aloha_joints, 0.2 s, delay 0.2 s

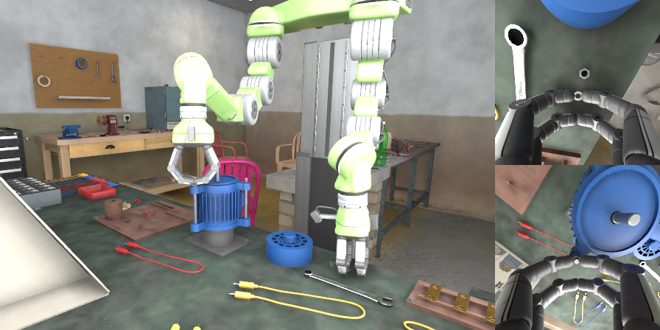R joints -21 33 23 57 130 138 15, 610 12 173, 6 6 -100, -69 72 0, 6, tips 19 -12 131, 18 11 131, -18 6 130, -18 -5 130. L joints 17 -22 59 55 31 -111 34, 431 331 0, -2 8 -100, -97 -26 0, 8, tips 18 12 131, 18 -12 131, -18 -6 130, -18 6 130. Torso joints 803. Base. Camera 1076 573 356, -75 -64 -18, -65 76 1
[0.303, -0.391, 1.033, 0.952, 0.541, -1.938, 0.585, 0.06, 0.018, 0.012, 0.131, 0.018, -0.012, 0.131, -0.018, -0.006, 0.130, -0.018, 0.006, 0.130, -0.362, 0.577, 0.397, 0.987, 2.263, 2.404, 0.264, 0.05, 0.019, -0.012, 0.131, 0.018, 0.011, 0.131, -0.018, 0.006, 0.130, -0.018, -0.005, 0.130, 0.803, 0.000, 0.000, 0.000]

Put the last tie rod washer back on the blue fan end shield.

[0.302, -0.392, 1.033, 0.953, 0.540, -1.937, 0.586, 0.00, 0.018, 0.008, 0.128, 0.018, -0.005, 0.128, -0.018, -0.003, 0.128, -0.018, 0.003, 0.128, -0.367, 0.610, 0.299, 1.072, 2.150, 2.447, 1.125, 0.00, 0.019, -0.002, 0.125, 0.018, -0.003, 0.122, -0.018, -0.005, 0.122, -0.018, 0.006, 0.122, 0.803, 0.000, 0.000, 0.000]
